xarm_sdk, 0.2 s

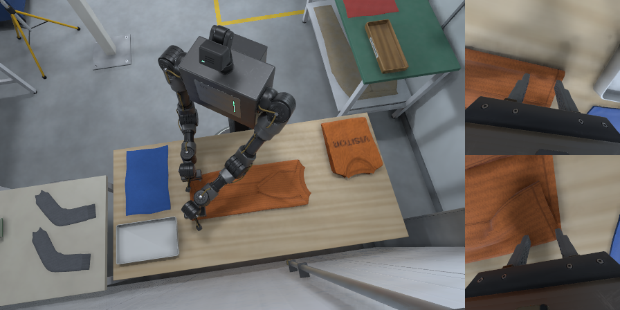R 423 -54 44, 1 0 -100, 59 -81 0, 51. L 586 64 44, 0 0 -100, 59 -81 0, 51. Base. Camera 616 380 1590, -26 -19 -95, -47 88 -5
right.set_servo_cartesian([422.6, -54.4, 43.8, 180.0, -0.4, 36.0])
right.set_gripper_position(393)
left.set_servo_cartesian([586.1, 64.2, 43.8, -180.0, 0.0, 35.9])
left.set_gripper_position(393)
base.move(0.0, 0.0, 0.0)

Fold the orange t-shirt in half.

right.set_servo_cartesian([422.2, -54.5, 39.1, 180.0, -0.4, 36.0])
left.set_servo_cartesian([586.2, 64.2, 39.1, -180.0, 0.0, 35.9])
base.move(0.2, 0.0, 0.0)
